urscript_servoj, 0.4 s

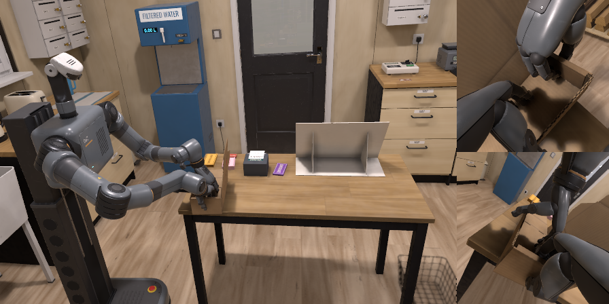R joints 63 44 -82 101 82 -34 -17, 515 38 843, 1 7 -100, 15 99 7, 5, tips 14 36 121, 24 55 122, 6 59 123, -14 62 120. L joints 15 29 -32 113 25 -95 33, 481 145 840, -37 9 -93, -91 17 38, 96, tips 17 8 122, 29 -106 123, 6 -107 124, -18 -107 121. Torso joints 674. Base. Camera 806 -1220 1725, -12 89 -44, 99 9 -8
servoj([1.0960, 0.7731, -1.4282, 1.7672, 1.4307, -0.5905, -0.2891]) # right
rq_move(243) # right
set_thumb([0.014, 0.036, 0.121]) # right
set_index([0.024, 0.055, 0.122]) # right
set_middle([0.006, 0.059, 0.123]) # right
set_ring([-0.014, 0.062, 0.120]) # right
servoj([0.2677, 0.5024, -0.5639, 1.9733, 0.4396, -1.6651, 0.5674]) # left
rq_move(0) # left
set_thumb([0.017, 0.008, 0.122]) # left
set_index([0.029, -0.106, 0.123]) # left
set_middle([0.006, -0.107, 0.124]) # left
set_ring([-0.018, -0.107, 0.121]) # left
set_torso([0.674])
set_base([0.000, 0.000, 0.0000])

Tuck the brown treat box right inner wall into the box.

servoj([1.0498, 0.7873, -1.3954, 1.7438, 1.5905, -0.5020, -0.4567]) # right
rq_move(255) # right
set_thumb([0.019, 0.058, 0.113]) # right
set_index([0.023, 0.047, 0.119]) # right
set_middle([0.006, 0.053, 0.121]) # right
set_ring([-0.014, 0.059, 0.120]) # right
servoj([0.2817, 0.4900, -0.5666, 1.9042, 0.4960, -1.6762, 0.5418]) # left
set_index([0.029, -0.107, 0.123]) # left
set_middle([0.005, -0.120, 0.122]) # left
set_base([0.000, 0.000, 0.0001])
